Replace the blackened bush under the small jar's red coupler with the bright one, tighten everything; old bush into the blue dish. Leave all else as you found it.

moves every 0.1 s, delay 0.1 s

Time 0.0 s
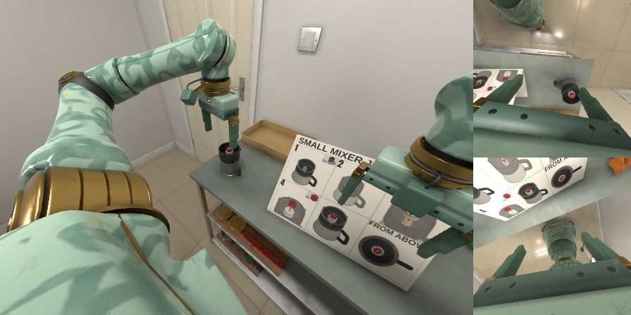C540 R558567285499600500564500424110e594509221 L485563350500600501435500576110e416529340 E549540

hold
E490500
E466500
E432500
E399499
E377499
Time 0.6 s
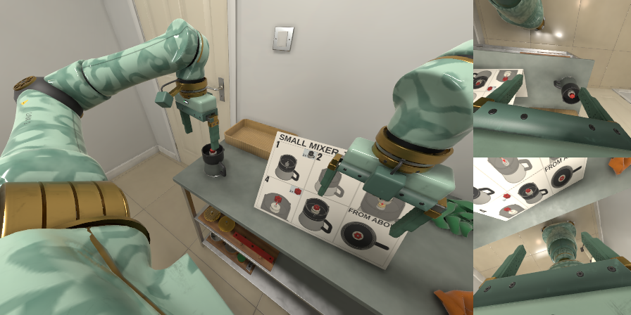C540 R544567297499600500580500439110e593509243 L458563345500600501420500560110e393529320 E537540

E371499
E383499
E411500
E447500
hold
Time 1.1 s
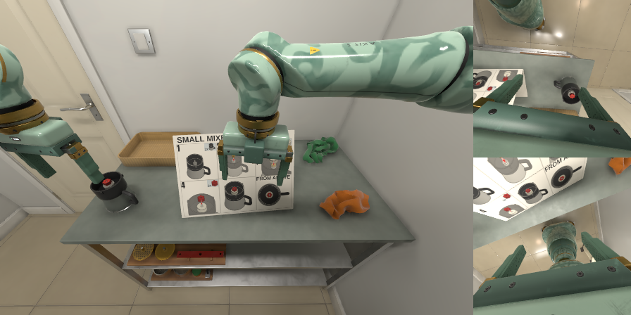C540 R500567312500600499600500491110e570509292 L402563307500600501400500509110e360529251 E505540

hold
hold
hold
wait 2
R508497506500517500488
R516495513500536500475
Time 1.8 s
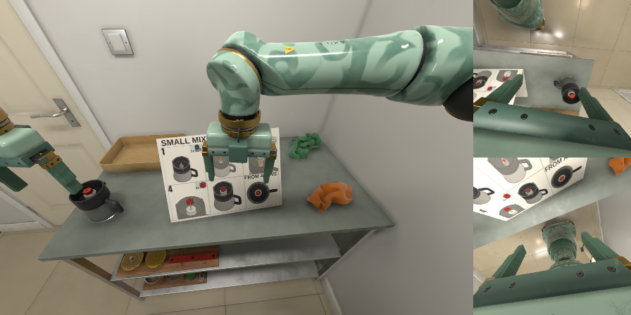C540 R498567312500600499600500492110e569509294 L400564304500600501400500506110e360529247 E503540

R521493518500548500500 L501499499
R523493520501552500488 L501499499
R524492521501554500500
R524492521501555500487
R524492521500555501500
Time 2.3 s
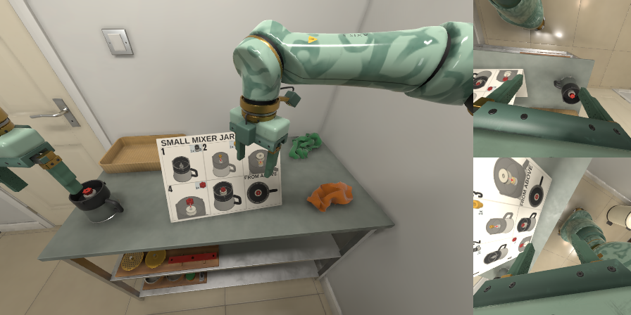C540 R509563322500600500556500417060e576509292 L400564304500600501400500506110e360529247 E503540

R524493521500555501488
R524493521500555500500
R523493520500554499494
R523492520501554499500
R524492521501555500500
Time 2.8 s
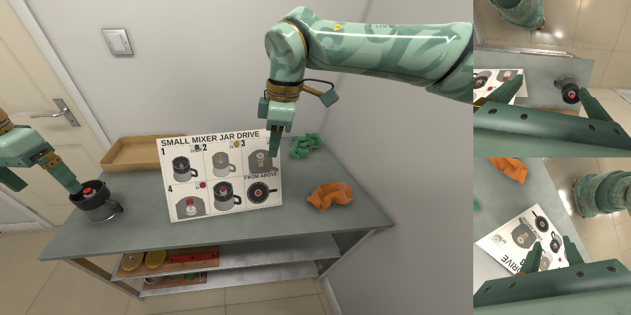C540 R523559334500600500452500412042e581510291 L400564304500600501400500506110e360529247 E503540

R524492521501555500500
R524493520500555500500e502505502
R523493520500555500500
R523493520500554500500
R524492521501554500500
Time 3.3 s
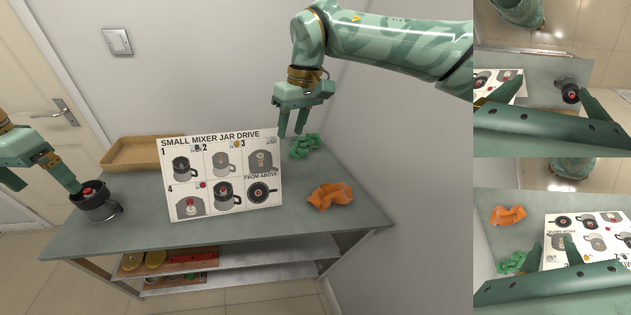C540 R535556345500600500400500494042e583511291 L400563304500600501400500506110e360529247 E503540

R524492520501554500500
R523493520500554499500
R521493519500551500500
R517494515500540500500
R512496509501527500500
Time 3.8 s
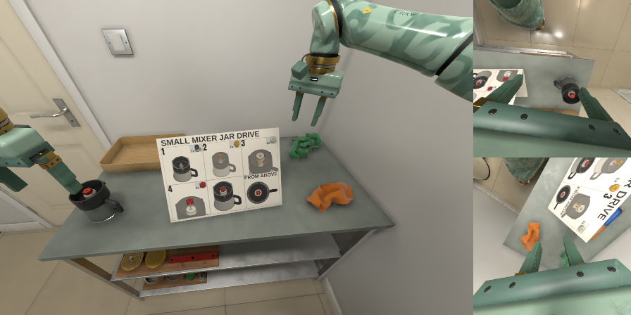C540 R546552354499600500430500571042e580512292 L400563304500600501400500506110e360529247 E503540

R506498505501514499500
hold
hold
hold
hold
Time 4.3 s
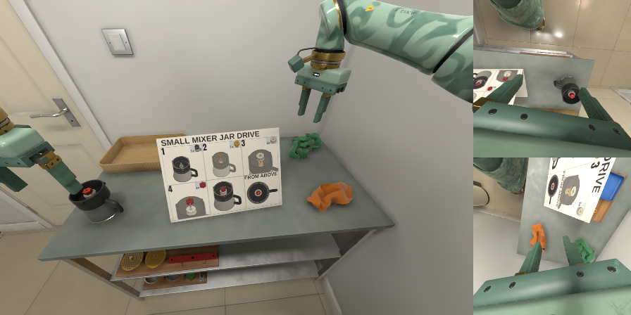C540 R548552356500600500443500582042e579512292 L400563304500600501400500506110e360529247 E503540

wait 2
R500497499 L500497499
R500491498e498491498 L500491499e500495500
R500482498e495482496 L500483499e500489500
R500475498e492474494 L500477498501500500500e501483500
R500473498e490473494 L500474498e501480500
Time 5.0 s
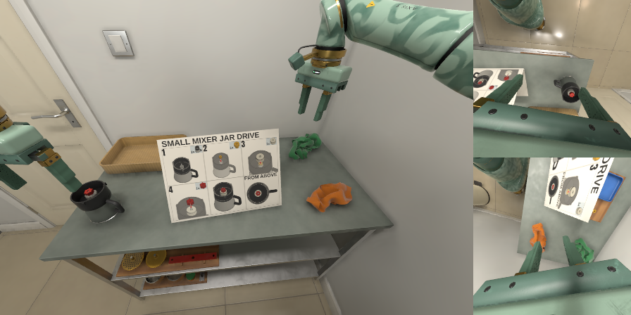C540 R548550357500600500443500582042e577509292 L400562305500600501400500506110e360529249 E503540

R500476499e491476495 L500476499e501480500
R500477500e492477496 L500477500e501479501
R500478501e491477496 L500478500e501479500
R501477500e491477496 L500477500e501478500
R500478499e491478497 L500478499e501478500
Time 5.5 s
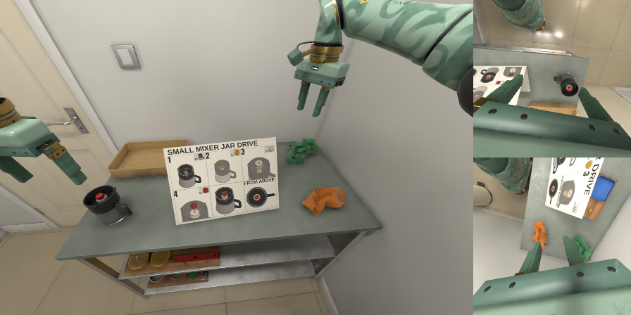C540 R548550361500600500443500582042e572508294 L400562309500600501400500506110e361530253 E503540

R500479500e491479497 L500478500e501479501
R500481501e491480498 L500480501e501480501
R500487501e494483498 L500486501e501483500
Re497490500 L500493500499500500500
hold
